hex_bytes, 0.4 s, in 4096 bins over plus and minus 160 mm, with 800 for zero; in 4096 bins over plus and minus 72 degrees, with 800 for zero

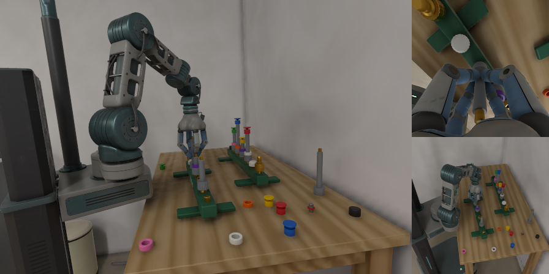R -61 206 885, 0 100 0, 35 0 -94, 10, tips 0 -15 156, 14 0 157, 0 14 157, -15 0 157. Base. Camera 1150, -1 16 99, 100 6 0

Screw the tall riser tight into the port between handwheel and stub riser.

8038057FD8037FDC02FFF800800800800800800800800800800800800800800800
